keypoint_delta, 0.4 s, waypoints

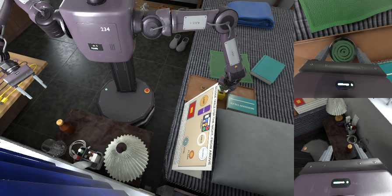R -543 618 414, 56 71 -43, -60 0 -80, 70. L 521 885 615, 20 93 32, 84 0 -54, 87. Base. Camera 973, -1 86 51, 100 1 0

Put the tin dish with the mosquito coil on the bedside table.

R500500500500500500500500500 L491435506493500500513499497 B500500500
